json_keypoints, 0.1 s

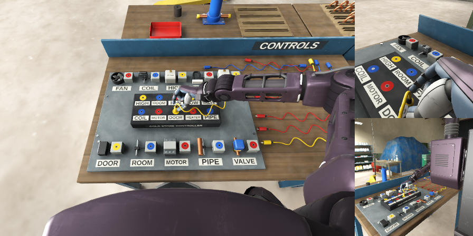R 441 1 94, -29 51 -81, 87 50 0, 12, tips 13 22 104, 13 57 105, 5 36 62, -9 34 55, -18 33 50. Base. Head 0 62. Camera 115 -2 606, 47 0 -88, 0 -100 0
{"arm": {"points": [476.0, -60.3, 191.4, 426.7, -7.3, 94.3, 454.6, 8.7, 94.2], "thumb": [12.7, 21.8, 104.0], "index": [13.1, 56.9, 105.1], "middle": [5.1, 36.3, 62.4], "ring": [-8.6, 34.3, 54.9], "little": [-18.1, 32.7, 49.9]}, "base": [0.0, 0.0, 0.000], "head": [-0.001, 1.083]}

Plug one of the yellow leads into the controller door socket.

{"arm": {"points": [475.6, -60.5, 191.5, 427.8, -6.6, 94.5, 452.8, 7.7, 94.4], "thumb": [12.7, 25.8, 104.0], "index": [13.1, 52.9, 105.1], "middle": [4.8, 36.7, 61.8], "ring": [-8.7, 34.1, 54.2], "little": [-17.6, 32.8, 49.1]}, "head": [0.002, 1.082]}
